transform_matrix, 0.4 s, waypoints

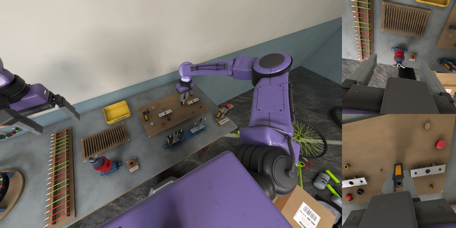R 544 -343 63, -1 0 -100, 3 -100 0, 21. L 443 201 312, 0 0 -100, 0 -100 0, 94. Base. Head -27 55. Camera 115 -33 620, 52 -26 -82, -45 -89 0
right matrix: 0.999 0.033 -0.008 0.544 0.033 -0.999 0.005 -0.343 -0.008 -0.005 -1.000 0.063; gripper: 0.021
left matrix: 1.000 0.000 0.000 0.443 0.000 -1.000 0.000 0.201 0.000 0.000 -1.000 0.312; gripper: 0.094
base: 0.000 0.000 0.000
head: -0.470 0.953

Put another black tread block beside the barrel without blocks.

right matrix: 0.971 0.238 -0.008 0.516 0.238 -0.971 0.004 -0.335 -0.007 -0.006 -1.000 0.116; gripper: 0.013
left matrix: 1.000 0.000 0.000 0.442 0.000 -1.000 0.000 0.201 0.000 0.000 -1.000 0.312
